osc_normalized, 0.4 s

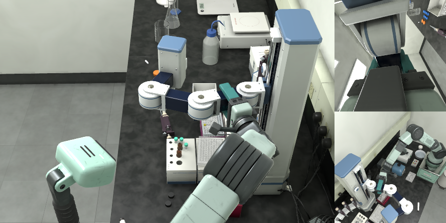R 248 597 1309, -31 95 0, 0 0 -100, 51. Camera 101 -373 2138, -1 74 -68, 100 0 -2

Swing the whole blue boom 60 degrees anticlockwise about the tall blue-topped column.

[0.000, 0.000, 0.000, 0.000, 0.000, 0.009, -0.49]
